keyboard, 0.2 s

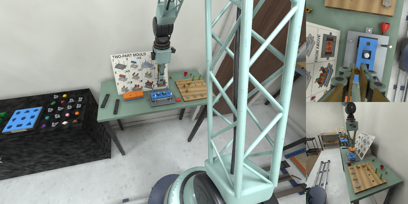R 51 558 674, 1 100 1, 20 1 -98, 10. Camera 726, 0 76 64, 100 0 0

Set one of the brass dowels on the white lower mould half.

> a26 f23 s21 x10
